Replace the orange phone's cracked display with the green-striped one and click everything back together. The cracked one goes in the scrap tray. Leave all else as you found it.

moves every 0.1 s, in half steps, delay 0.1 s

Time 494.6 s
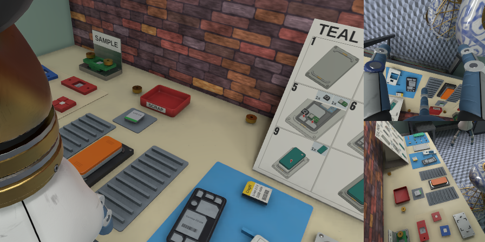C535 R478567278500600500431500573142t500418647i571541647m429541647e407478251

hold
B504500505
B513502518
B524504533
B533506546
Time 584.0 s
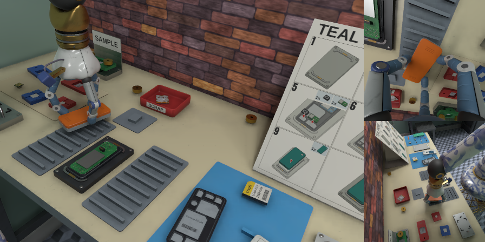C535 R452594391500600500433500574059t500461647i531519646m468519646e412490333

R500498500i499495499m500496500
hold
hold
R502492497500498500500
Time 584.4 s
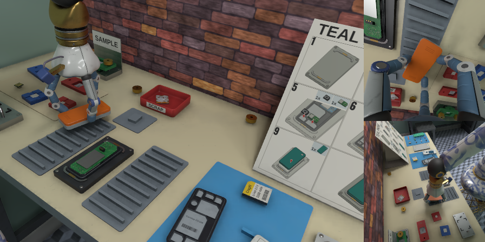C535 R452593391500600500433500574060t500460647i531519646m468519646e412490333

R503488490
R506490485500498500500
R506494481500496500500
R511498472498494499500
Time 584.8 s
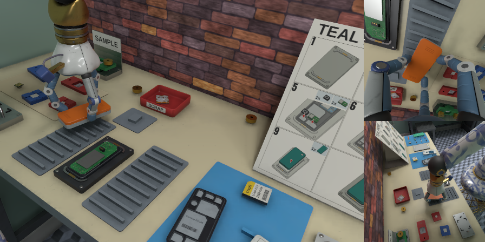C535 R453591389500600500432500573060t500460647i531519646m468519646e413489331

R514498462498492499500e502488480
R523500442498488499500e506482469
R528498424498484499500e514478455
R531498419497482501500
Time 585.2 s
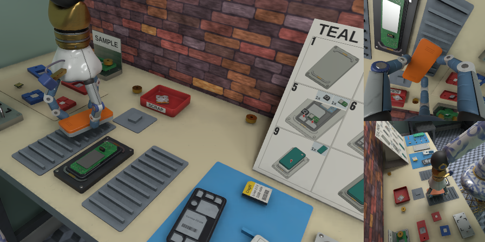C535 R456591381500600500427500569060t500460647i531519646m468519646e414486326

R530498425498484499500
R522500444498488499500
R514500462498492499500
R509502475498494499500
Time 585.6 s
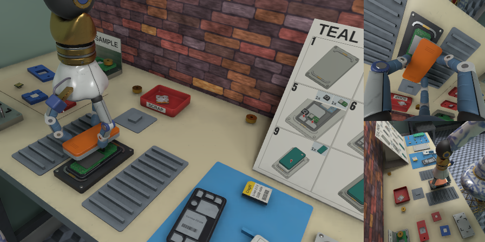C535 R462591365500600499420501560060t500460647i531519646m468519646e417482316

R507504479498496499500
R506512485
R504516493
R501512498
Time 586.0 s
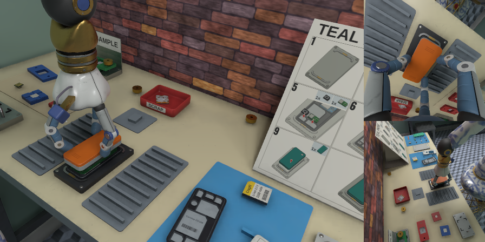C535 R463592361501600499418502557060t500460647i531519646m468519646e418481314

hold
hold
hold
R500502500
R500506500501498498500
